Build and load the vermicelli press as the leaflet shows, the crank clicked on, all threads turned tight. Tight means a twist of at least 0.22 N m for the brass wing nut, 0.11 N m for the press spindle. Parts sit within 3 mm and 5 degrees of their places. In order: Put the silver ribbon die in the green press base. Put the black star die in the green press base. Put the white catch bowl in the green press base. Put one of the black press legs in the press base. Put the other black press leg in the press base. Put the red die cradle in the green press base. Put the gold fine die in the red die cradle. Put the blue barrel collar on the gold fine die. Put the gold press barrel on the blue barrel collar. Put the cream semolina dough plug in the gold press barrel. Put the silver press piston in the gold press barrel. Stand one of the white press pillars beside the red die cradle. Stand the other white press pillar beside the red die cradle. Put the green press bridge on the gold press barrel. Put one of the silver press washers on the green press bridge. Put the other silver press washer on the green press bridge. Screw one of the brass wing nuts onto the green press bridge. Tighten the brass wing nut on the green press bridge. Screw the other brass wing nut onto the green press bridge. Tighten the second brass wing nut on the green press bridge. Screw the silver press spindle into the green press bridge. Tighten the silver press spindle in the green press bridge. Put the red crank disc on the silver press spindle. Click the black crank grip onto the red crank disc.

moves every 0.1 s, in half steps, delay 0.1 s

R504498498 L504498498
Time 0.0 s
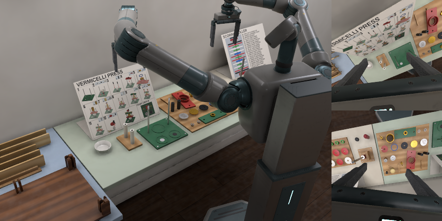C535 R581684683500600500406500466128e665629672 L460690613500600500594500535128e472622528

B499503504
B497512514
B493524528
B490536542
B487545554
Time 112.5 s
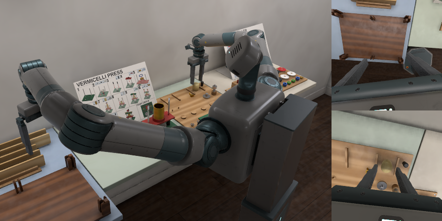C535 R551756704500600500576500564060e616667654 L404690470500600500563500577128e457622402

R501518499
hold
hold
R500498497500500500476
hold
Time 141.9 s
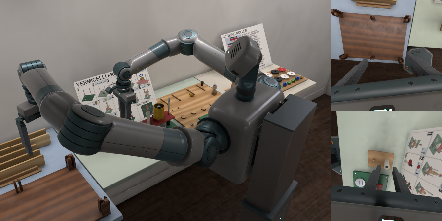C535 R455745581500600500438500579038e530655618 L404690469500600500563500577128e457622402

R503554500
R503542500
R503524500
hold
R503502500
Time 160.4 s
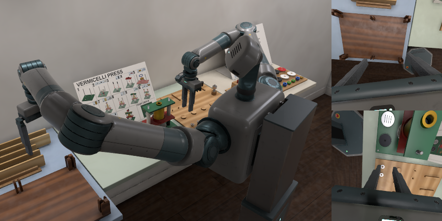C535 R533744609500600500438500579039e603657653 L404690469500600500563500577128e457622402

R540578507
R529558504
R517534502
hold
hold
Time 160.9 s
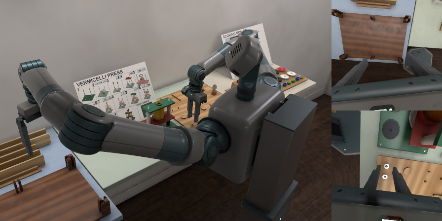C535 R540760610500600500438500579039e608667655 L404690470500600500563500577128e457622402

R503500500
hold
hold
R503514500
R501528499
R501538499
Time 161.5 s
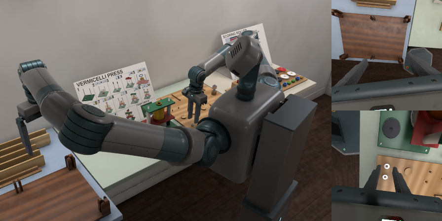C535 R541761610500600500438500579039e608668655 L404690469500600500563500577128e457622403

R500536500
R501524501
R503512500
hold
R501500499500500500476
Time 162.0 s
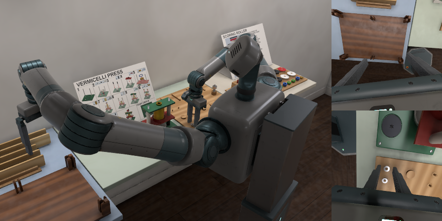C535 R541767610500600500438500579039e607671655 L404690470500600500563500577128e457622402

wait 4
R503498500500500500494
hold
hold
R503484500
R501466499e500478497
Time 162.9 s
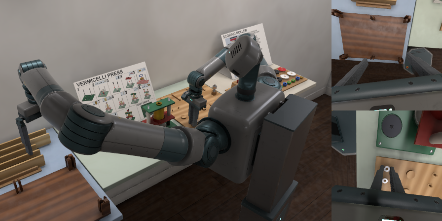C535 R540767610500600500438500579020e607672655 L404690469500600500563500577128e457622402

R499444499e501464496
R493426496e501454496
R480410492e491446495
R468398487e476440491
R455388484e460434488
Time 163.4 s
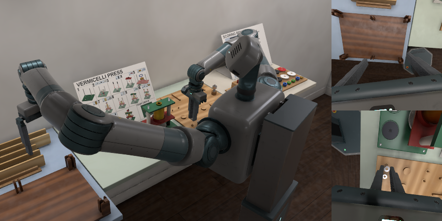C535 R539756609500600500439500579020e608665654 L404690469500600500563500577128e457622403

R448384480e454430485
R442382480e450430481
R437386477e442430477
R422406472
R406430466
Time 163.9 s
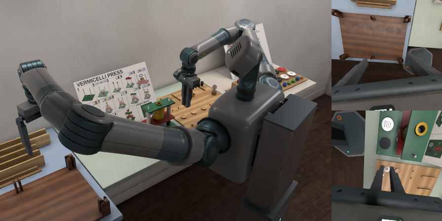C535 R530735606500600500438500579020e599650651 L404690469500600500563500577128e457622403

R389454461
R381472459
R376480457e376482457
R379484457e380486453
R385490460e389492453
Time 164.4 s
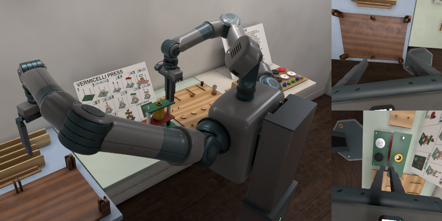C535 R506723598501600500439501579020e576643644 L403690469500600500563500577128e457622403

R396498462
R417504473
R440508480
R466506490
R486502495
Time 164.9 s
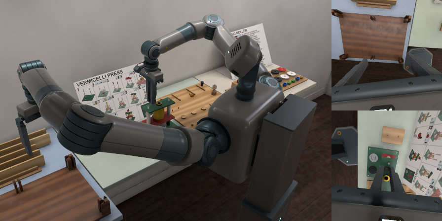C535 R485723591501600500438501579020e557643636 L403690469500600500563500577128e457622402

hold
hold
hold
R503508500
R503514500
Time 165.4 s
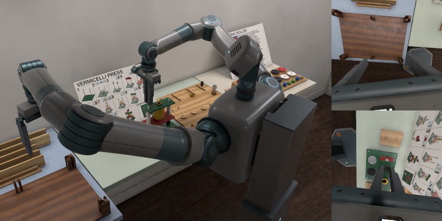C535 R483723591500600500438500579020e555643635 L404690469500600500563500577128e457622402

R503520500
R503520500
R503522500
R504522501
R504524501
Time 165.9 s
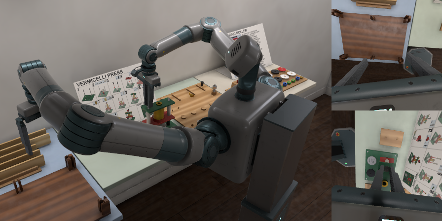C535 R483727591500600500438500579020e554645635 L404690469500600500563500577128e457622402

R503522500
R503516500
hold
hold
hold
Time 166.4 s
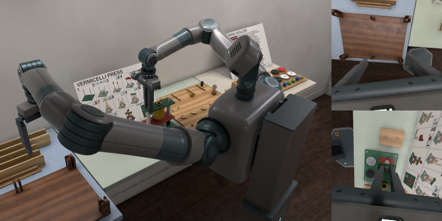C535 R483731591500600500438500579020e554647636 L404690469500600500563500577128e457622402

R503500500500500500513
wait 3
R503498500
hold
hold
R503482500
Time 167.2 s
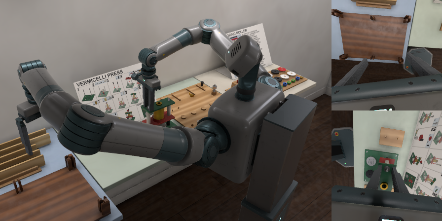C535 R483731591500600500438500579033e554647636 L404690469500600500563500577128e457622402

R504462501
R519440506
R539430514e541460508
R575448528e572468525
R604470541
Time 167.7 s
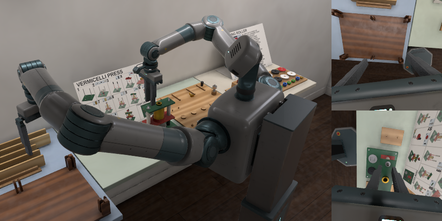C535 R486722592500600500438500579033e557643636 L403690469500600500563500577128e457622402

R625494549
R634504552500500500506
R636510553
R633520551e629524539
R621546545e615538534
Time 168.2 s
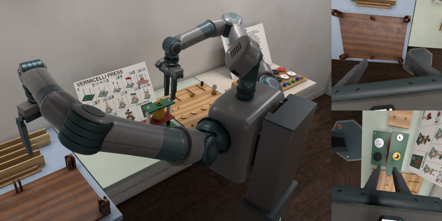C535 R511721602499600500438499579039e581643645 L404690470500600500563500577128e457622402

R608574539e602548531
R598596535
R591604534
R586608533
R586608533
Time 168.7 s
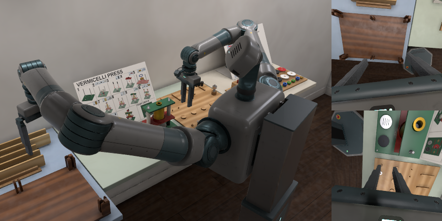C535 R532738610500600500438500579039e603653652 L404690469500600500563500577128e457622402

R582604529e580568511
R576596526e574558505
R562578521
R547556516
R529532510
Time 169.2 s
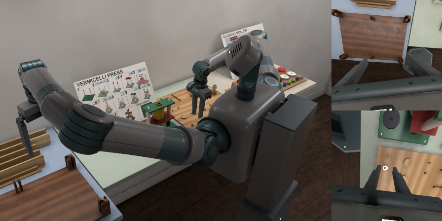C535 R547757616500600500438500579039e619666654 L404690470500600500563500577128e457622402

hold
hold
hold
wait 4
R500498497
hold
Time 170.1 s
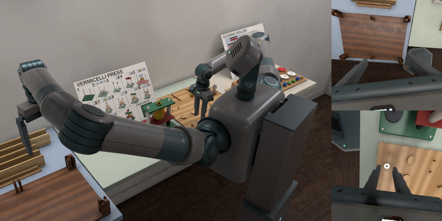C535 R549760617500600500438500579039e622669654 L404690470500600500563500577128e457622403

hold
hold
hold
R501516501
R501530501
R503538500
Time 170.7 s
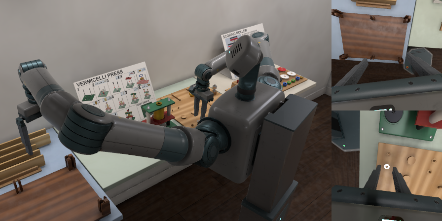C535 R549761617500600500438500579039e622669654 L404690469500600500563500577128e457622403

R501536499
R501524499
hold
hold
R503500500500500500476
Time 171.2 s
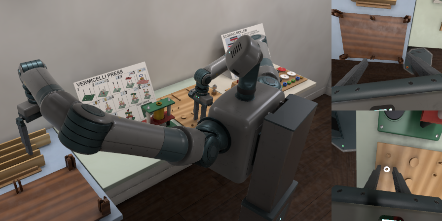C535 R549767617500600500438500579039e620672654 L404690470500600500563500577128e457622403

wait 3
R501498499500500500494
hold
hold
R500484500
R500466500
R496444499e504468498
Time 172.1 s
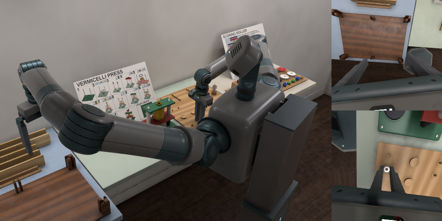C535 R549767617500600500438500579020e620672654 L404690470500600500563500577128e457622402

R489428498e493460496
R469416493e472454498
R447410490e448448498
R427406488e431444499
R417406487e419438494
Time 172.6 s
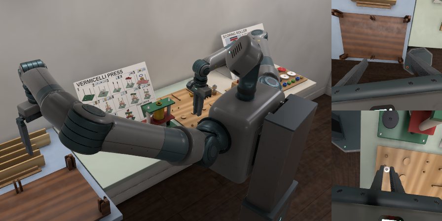C535 R545753616500600500438500579020e618665654 L404690469500600500563500577128e457622403

R413404486e419436491
R413402486
R412402484
R414406484
R412422484
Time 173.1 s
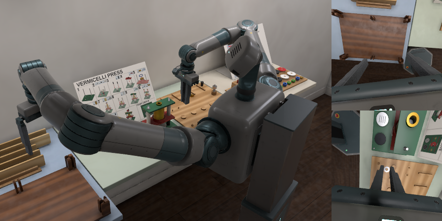C535 R527733613500600500438500579020e601652652 L404690469500600500563500577128e457622403

R414442484
R426470486
R443492491e443490486
R467502494
hold
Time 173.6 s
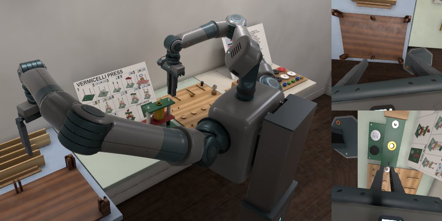C535 R510723610501600500438500579020e586645648 L403690469500600500563500577128e457622402

hold
hold
R503500500
hold
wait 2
R504500501
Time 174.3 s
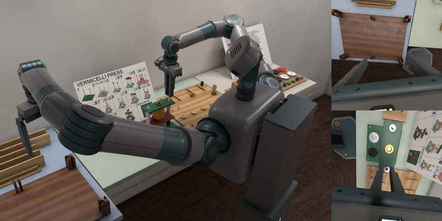C535 R508723610500600500438500579020e584645647 L404690469500600500563500577128e457622402

hold
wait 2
R503506500
R503514500
R503518500
R503520500
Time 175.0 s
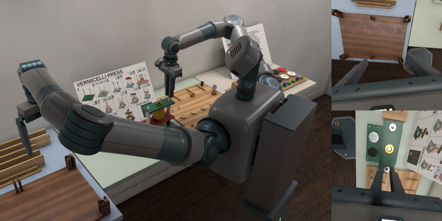C535 R508725610500600500438500579020e584646647 L404690469500600500563500577128e457622402

R503522500
R503522500
R503522500
R503522500
hold
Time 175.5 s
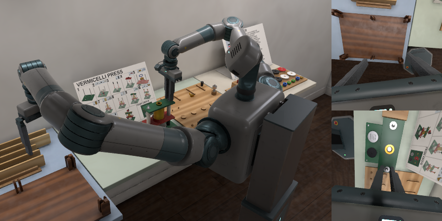C535 R508729610500600500438500579020e583648648 L404690469500600500563500577128e457622402

R503508500
hold
hold
R503500500500500500513
hold
hold
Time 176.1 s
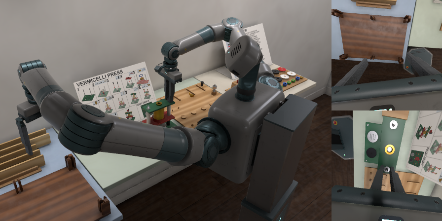C535 R508731610500600500438500579021e583649648 L404690469500600500563500577128e457622402

hold
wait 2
R503482500
R507464501
R519446509500504500500
R540444518500512500500e547474502
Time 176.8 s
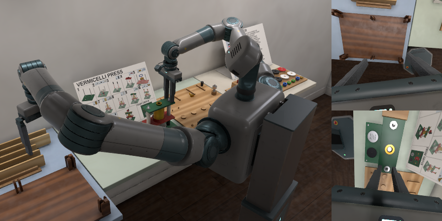C535 R508730610500600500438500579033e583648648 L404690469500600500563500577128e457622402

R571470535500522500500e577490511
R599504549500530500500e607512519
R617532558500534500500e628532522
R625544562500536500503e635542518
R625546562500538500500e636548511
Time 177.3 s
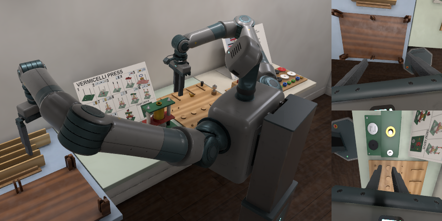C535 R519724616500600500449500586033e600648650 L404690469500600500563500577128e457622402

R625546562500538500500e636552502
R623546561500538500500
R625548562500536500500
R625548562500536497500
R625548562500538497500
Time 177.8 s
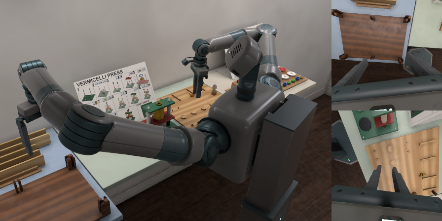C535 R547735631499600500475500597036e630659651 L404690469500600500563500577128e457622402

R623546561501538499500
R624548559501538499500
R624548559501538499500
R626548561501538499500
R625546562500538500500
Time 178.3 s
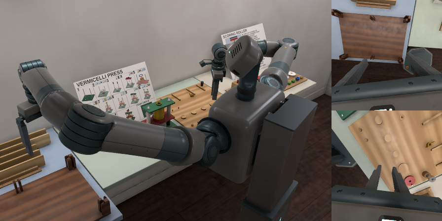C535 R572745643500600500502500600036e658673643 L404690470500600500563500577128e457622403

R623546561500536500500
R617544558501534499500e582552434
R610540554501532499500
R590534544501528499500
R567526531501520499500
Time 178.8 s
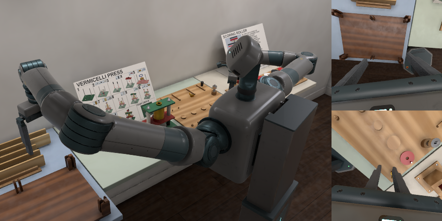C535 R597754656499600500527501596036e678685629 L404690470500600500563500577128e457622403

R540514518501512499500
hold
hold
hold
hold
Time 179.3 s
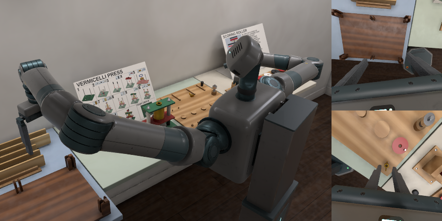C535 R606758660500600500536500593036e682688624 L404690470500600500563500577128e457622403

hold
hold
R499498499
R497498497
hold
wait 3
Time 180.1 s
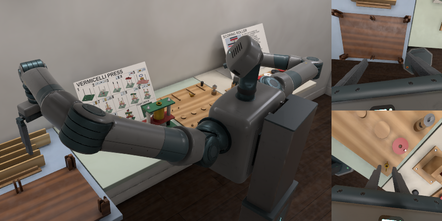C535 R605758660500600500536500593036e682688624 L404690470500600500563500577128e457622403

R503510497500498500500
R503524497
R503540497500496500500
R501550499
R501546499
R501536499
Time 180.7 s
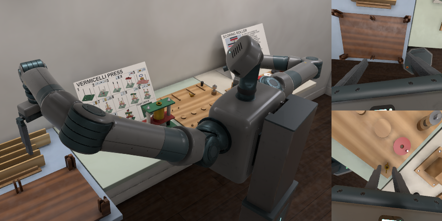C535 R605763660500600500535500594036e682687625 L404690470500600500563500577128e457622403

hold
R501510499
R501502499
R501500499501500501472
hold
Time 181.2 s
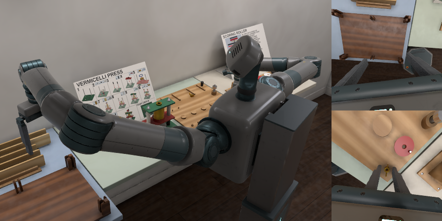C535 R605768660500600500534500594036e681687625 L404690470500600500563500577128e457622403

hold
R501498499500500500500
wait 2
R501480499
R500460497e503504497
R494438495e501506499
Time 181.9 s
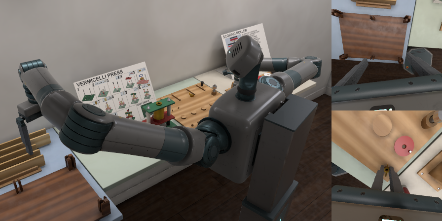C535 R605768660500600500534500594017e682687625 L404690470500600500563500577128e457622403

R484426488500496500500
R456426474500484500500
R427432458499470499500
R403442444499462499500
R389448434499456499500
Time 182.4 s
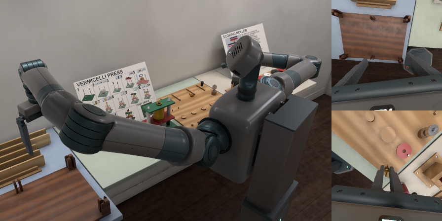C535 R599755657500600500528500596017e679686627 L404689470500600500563500577128e457622403

R385450430500456500500
R384450429499454501500
R384450429499456501500e391432563
R382450430499456501500
R382448430499456501500
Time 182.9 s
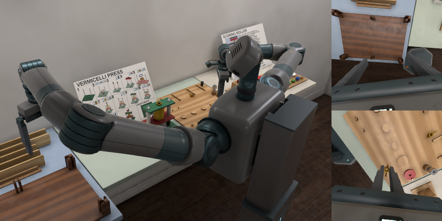C535 R576745643500600500497500600017e661675641 L404690470500600500563500577128e457622403

R382450430499454501500
R384450429499454501500
R384450429499456501500e355432528
R382450430499456501500e355432519
R382450430499456501500e353434510
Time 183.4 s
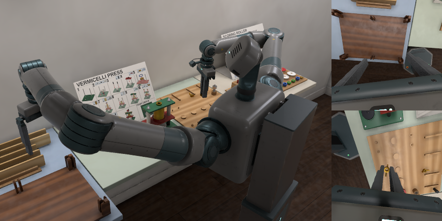C535 R551734630500600500465500594017e633660650 L404690470500600500563500577128e457622403

R384450432499454501500e356442501
R382450430499454501500e355448492
R382452430499456501500e355454484
R382458430501456501500e357460478
R381470429500454503500e357472473
